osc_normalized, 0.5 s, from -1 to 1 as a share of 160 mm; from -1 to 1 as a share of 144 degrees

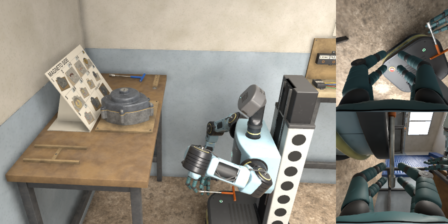R 225 -200 249, 4 100 0, 0 0 100, 23, tips 19 -20 131, 19 20 131, -19 20 132, -19 -20 132. L 300 0 461, -1 -1 -100, -62 -79 1, 22, tips 18 20 131, 19 -19 131, -19 -19 131, -19 19 131. Base. Camera 375 1163 1520, 5 -88 -47, -100 -6 0

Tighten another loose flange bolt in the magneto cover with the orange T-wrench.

[0.000, 0.006, -0.001, 0.000, 0.000, 0.000, 0.77, 0.000, 0.031, 0.000, 0.000, -0.034, -0.001, 0.000, -0.042, -0.007, 0.000, 0.037, -0.007, 0.000, 0.000, 0.000, 0.000, 0.000, 0.000, 0.59, 0.000, 0.000, 0.000, 0.000, 0.000, 0.000, 0.000, 0.000, 0.000, 0.000, 0.000, 0.000, 0.000, 0.000, 0.000]
